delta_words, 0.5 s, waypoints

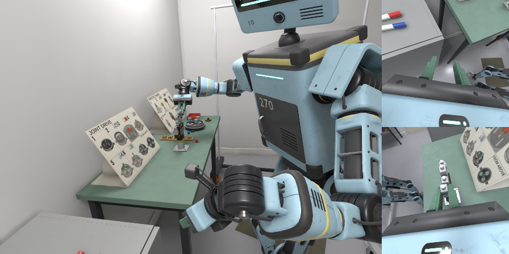R -84 341 1244, -16 64 -75, -98 0 21, 14. L -23 382 430, -46 71 53, 75 0 66, 41. Base. Camera 1354, -2 33 94, 100 7 0

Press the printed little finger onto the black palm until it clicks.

R left 4 down 27 tipaway 0 close 14 L right 1 tipaway 0 B500500500
